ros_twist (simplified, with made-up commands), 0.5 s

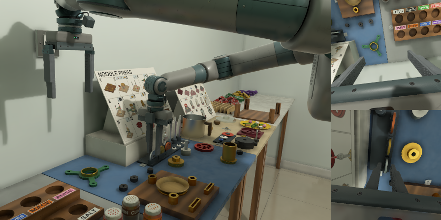R 636 -77 54, -1 0 -100, -100 5 1, 26. L 753 226 312, 0 0 -100, 4 100 0, 128. Base. Camera 151 808 449, 44 -87 -22, -89 -46 5

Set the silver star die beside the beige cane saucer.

right_twist: {linear: {x: -0.001, y: 0.002, z: 0.000}, angular: {x: -0.01, y: 0.00, z: 0.02}}
right_gripper: {position: 0.000}
left_twist: {linear: {x: 0.000, y: 0.000, z: 0.000}, angular: {x: 0.00, y: 0.00, z: 0.00}}
left_gripper: {position: 0.128}
cmd_vel: {linear: {x: 0.000, y: 0.000}, angular: {z: 0.000}}
